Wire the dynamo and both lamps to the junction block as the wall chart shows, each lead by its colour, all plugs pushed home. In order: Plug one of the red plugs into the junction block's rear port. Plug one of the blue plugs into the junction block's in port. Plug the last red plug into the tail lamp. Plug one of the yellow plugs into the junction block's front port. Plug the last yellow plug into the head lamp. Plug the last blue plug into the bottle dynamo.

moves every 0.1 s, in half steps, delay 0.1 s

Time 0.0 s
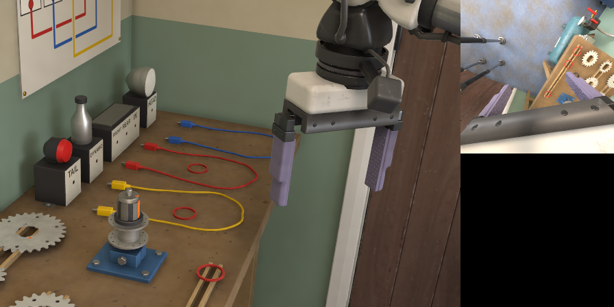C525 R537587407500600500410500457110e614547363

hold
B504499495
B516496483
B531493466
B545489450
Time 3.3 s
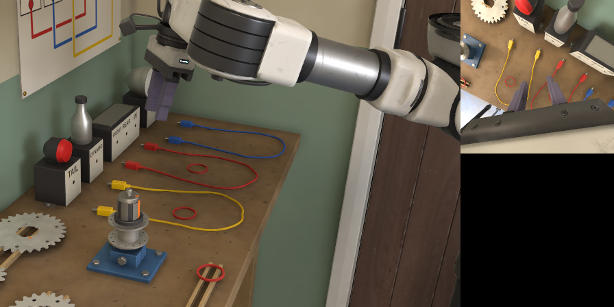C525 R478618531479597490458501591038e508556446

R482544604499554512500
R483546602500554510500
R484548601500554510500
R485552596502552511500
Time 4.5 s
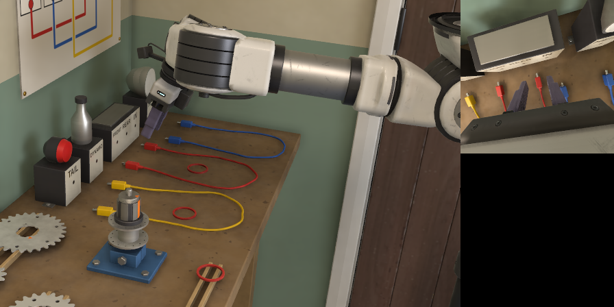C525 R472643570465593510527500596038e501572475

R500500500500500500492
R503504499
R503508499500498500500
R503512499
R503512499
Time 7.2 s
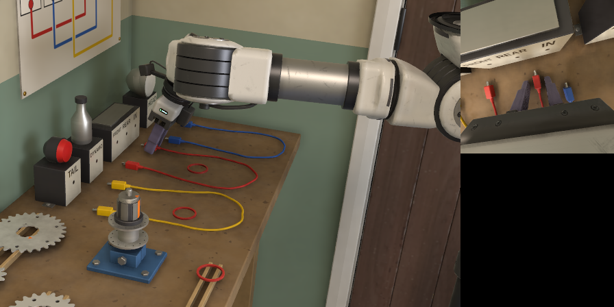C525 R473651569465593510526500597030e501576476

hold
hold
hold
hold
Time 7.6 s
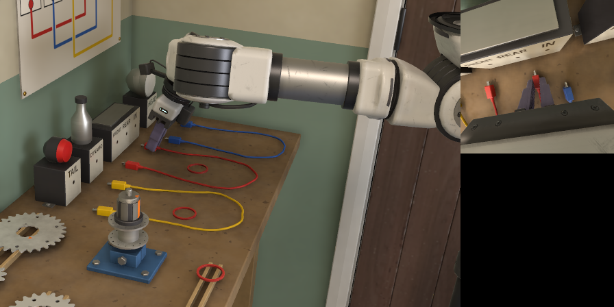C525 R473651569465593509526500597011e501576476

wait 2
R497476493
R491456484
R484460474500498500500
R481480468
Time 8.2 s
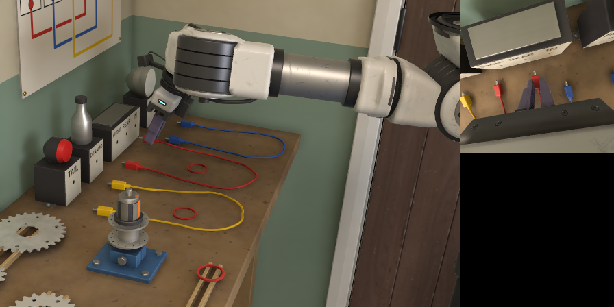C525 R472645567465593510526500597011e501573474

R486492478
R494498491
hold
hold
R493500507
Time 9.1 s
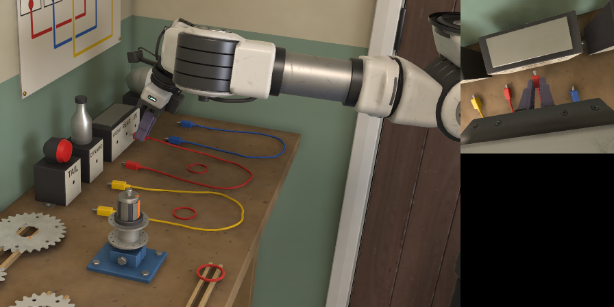C525 R468644566465593509525500597011e501572472

R488498504
R487500505
R483500503
R481500504
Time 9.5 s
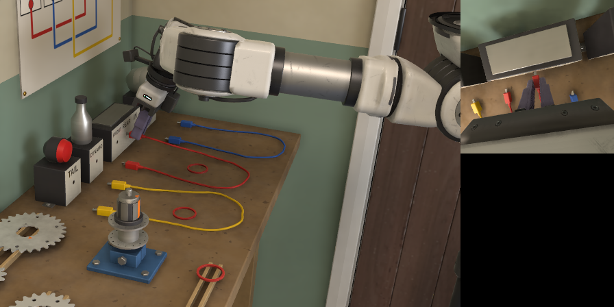C525 R465644567465593509525500597011e501573474

R479502502
R482502502
hold
hold
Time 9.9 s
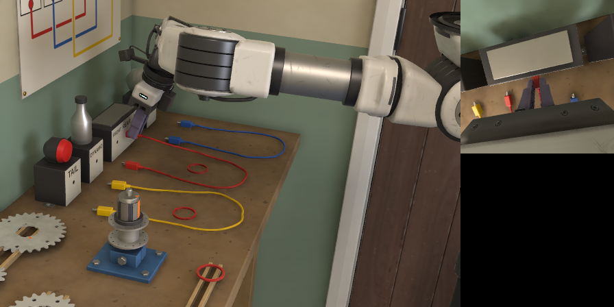C525 R464644567466594509526500597011e501573475

R496502499
R501502498
R502500497
hold
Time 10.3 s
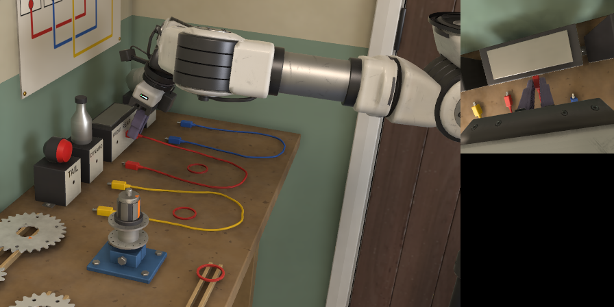C525 R464644567465593509526500597011e501573474

hold
R500500500500500500500
hold
hold
hold
R500500500500500500518
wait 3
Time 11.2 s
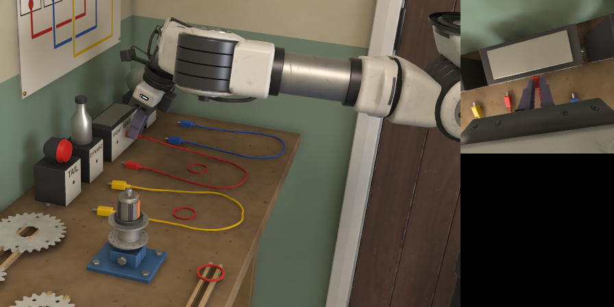C525 R464644567465593510526500597014e501573474

hold
hold
R504488498
R511462498498498499500
R528442502
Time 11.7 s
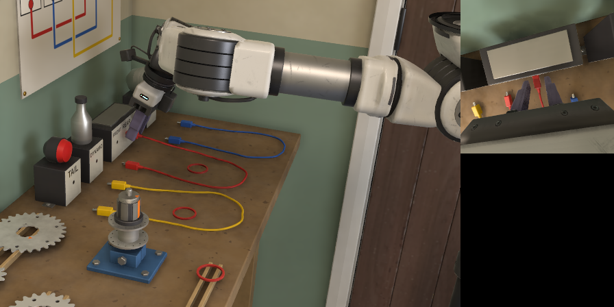C525 R464643567465593510526500597029e501572474

R550442512
R568456525
R576478541500498500500
R572502550
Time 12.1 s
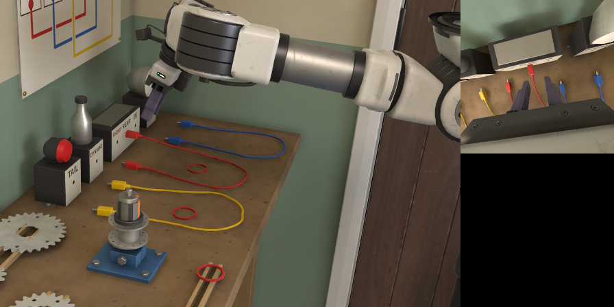C525 R473632569465593509525500597029e502565475

R551532552
R528552544
R510558524
R502546508
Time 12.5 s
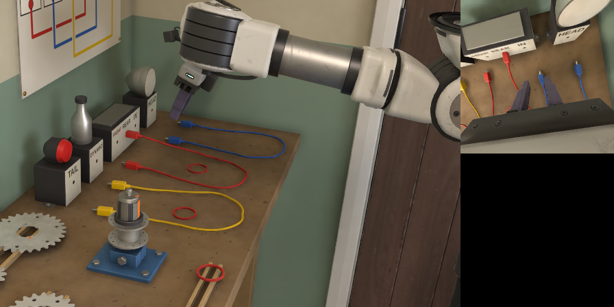C525 R485637579465593508524500597029e502567485

R500524500
R500506500
hold
hold
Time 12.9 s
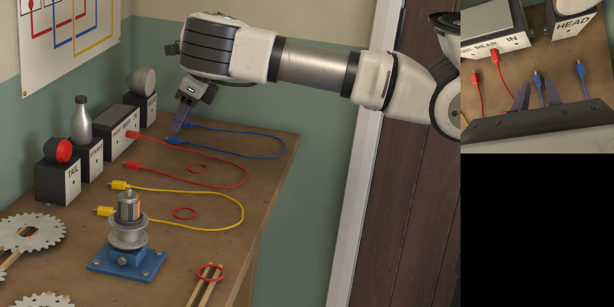C525 R485643580465593509524500597029e502571487

R498518499500496500500
R498534499500492500500
R498540499500492500500
R500532500500494500500
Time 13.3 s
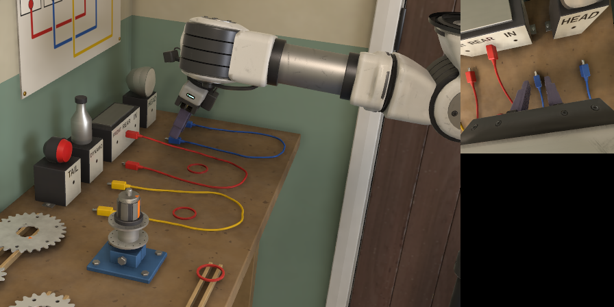C525 R485648580465593507520500598029e502572487

R501518498
hold
hold
R500500500500500500470
hold
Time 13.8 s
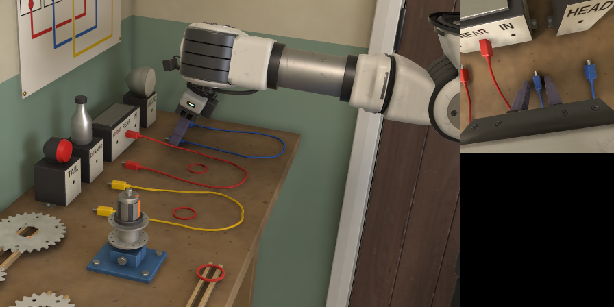C525 R485651580464593507519500598029e502575488

hold
hold
hold
hold
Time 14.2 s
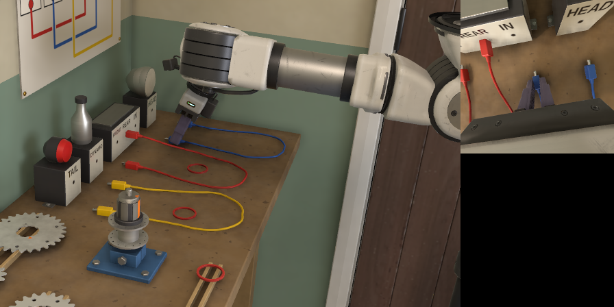C525 R485651580464593506519500598012e502575488

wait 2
R497476498
R487454494500502500500
R465454483500506500500e497484473
R448472474500510500500
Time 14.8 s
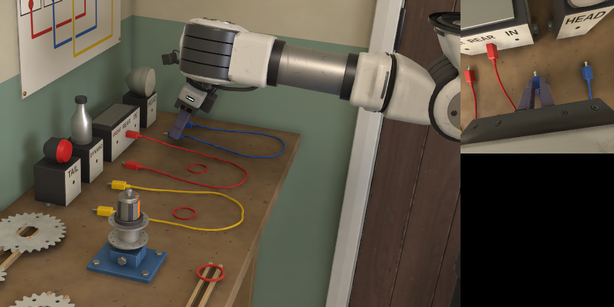C525 R484646579464593507519500598011e502572487

R444494476500508500500
R456506487500506500500
R477508494
hold
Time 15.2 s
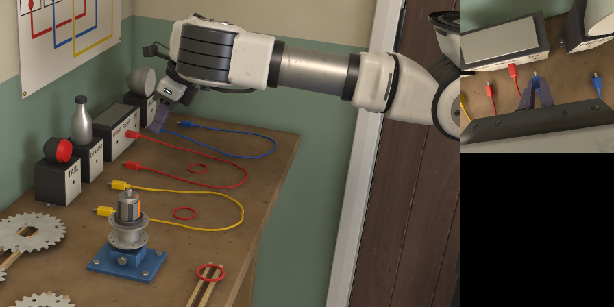C525 R474644575465593509525500597011e501572481

hold
hold
R492498509
R484498516
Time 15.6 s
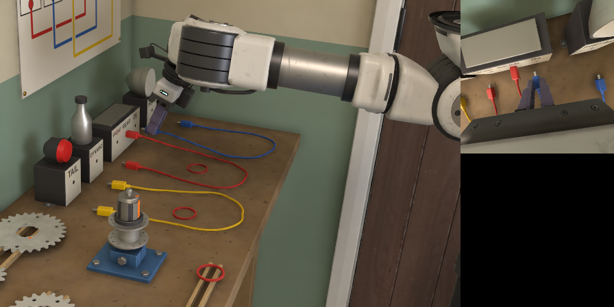C525 R472644575465593509525500597011e501572481

R484500516
R486500510502500501500
R487498505
R488498504
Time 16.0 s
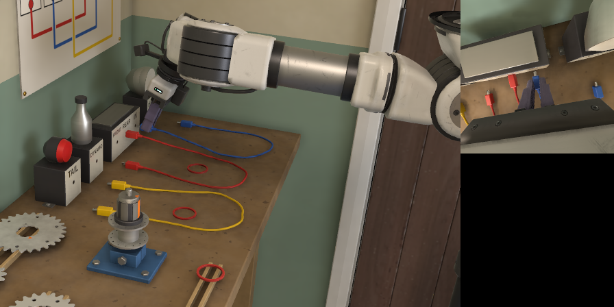C525 R469644578465593509525500597011e502573484

R485500504
R483498503
R482498502
R479500502
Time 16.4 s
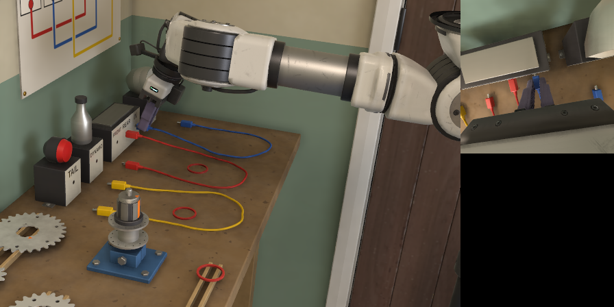C525 R467644578466594509525500597011e502573485

R481500504
hold
hold
R496500499
R502500497
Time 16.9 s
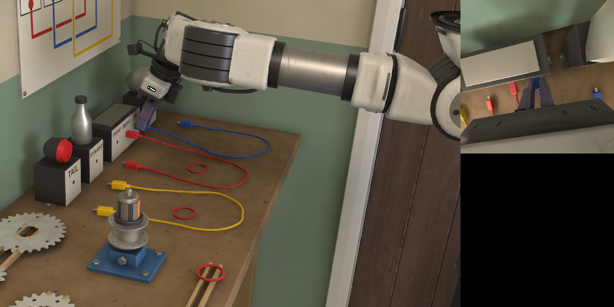C525 R466644579466594509525500597011e502573486

hold
R502498497
hold
hold
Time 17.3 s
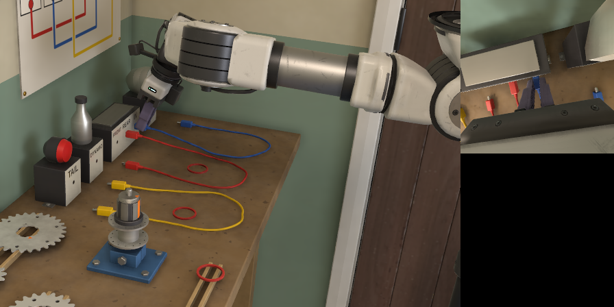C525 R466644579465593510525499597011e502573485

R500500500500500500500
hold
hold
hold
R501500498500500500518
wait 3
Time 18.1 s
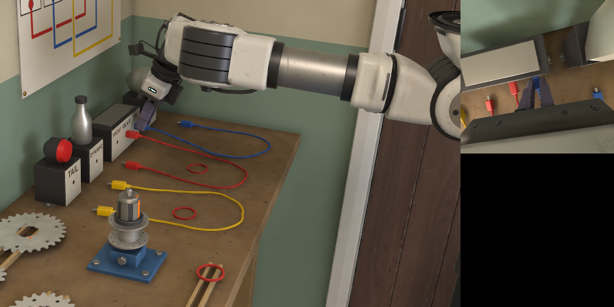C525 R466644579465593510525499597011e502573485

hold
hold
R504486498
R510454490
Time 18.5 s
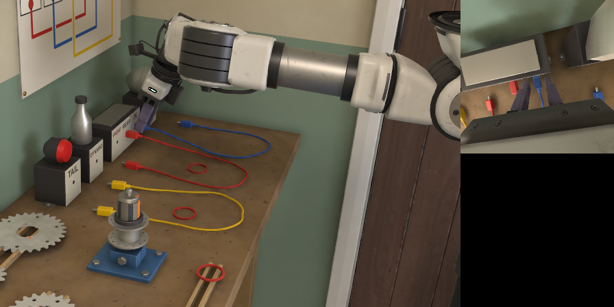C525 R467644578465593510525499597029e502573485

R518434471
R526440438498500499500
R524462409
R509484395
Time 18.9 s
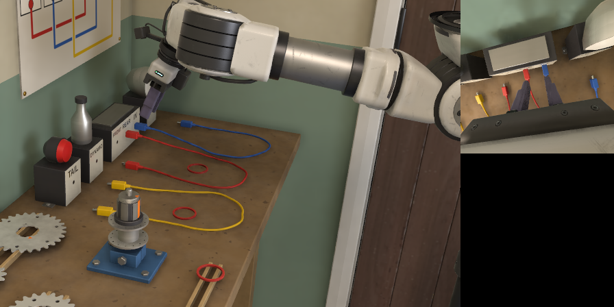C525 R471632569465593509525500597029e502566477

R493506393
R478528402
R473546423
R481558458
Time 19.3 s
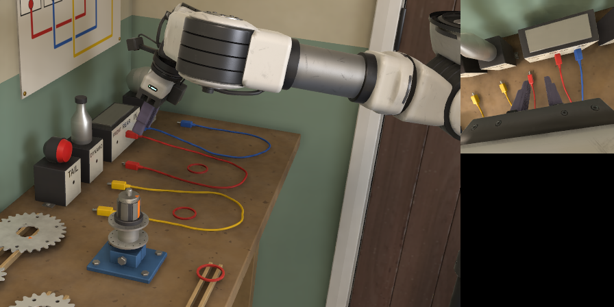C525 R469635548465593509525500597029e503564457

R493552485
R499530497498500499500
hold
R501500498
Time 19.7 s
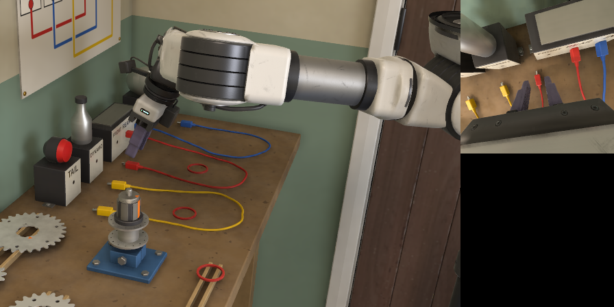C525 R467643545466593509526500597029e504568453

hold
R498508499
R499524502e498520499
R499536502500502500500
R500538500
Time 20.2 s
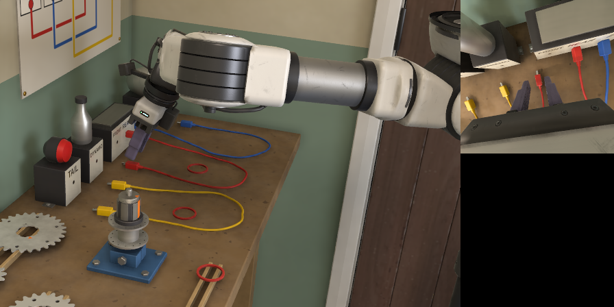C525 R467645545466594509526500597029e503570453

R500530500
R500516500
hold
hold
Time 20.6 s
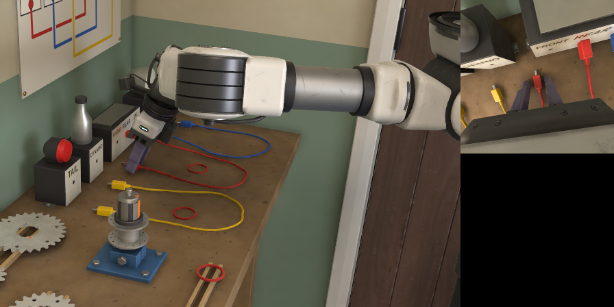C525 R467651545466594509526500596029e503573453

R500498500500500500470
R500500500
hold
hold
hold
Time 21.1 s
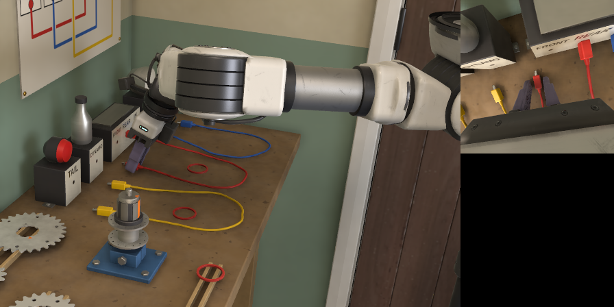C525 R467651545466594509526500596017e503573453

hold
hold
hold
R499468497
R498436492
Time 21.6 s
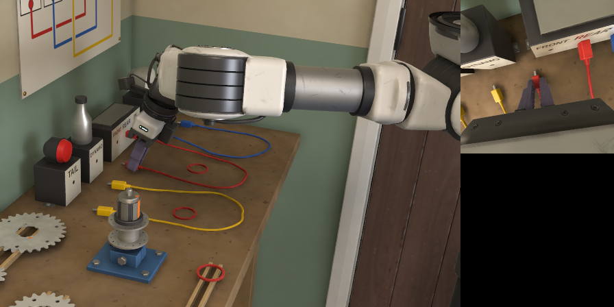C525 R467651545466594509526500596011e503573453

R493422468
R485434441
R478460419
R475486405501498498500
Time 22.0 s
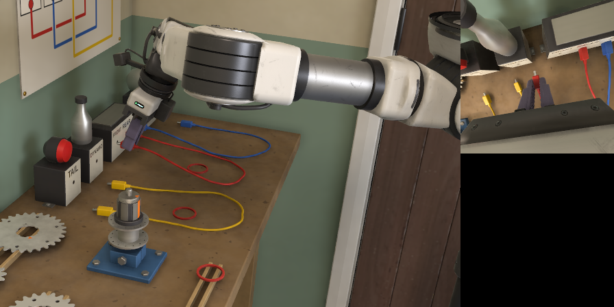C525 R465636536466593509526500596011e506565446

R474498400
R473502399500498500500e537504421
R472512403e535512432
R470524414
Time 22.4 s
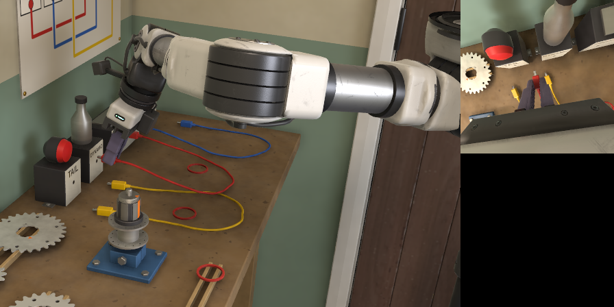C525 R460636516466594510525499597011e513564430

R475538441498498499500
R482544473
R491532492
R497512498499500502500
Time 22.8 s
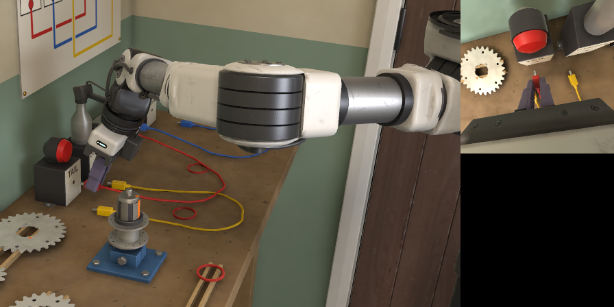C525 R455644505467594509524500597011e517568422

hold
hold
R495500511
R490500518
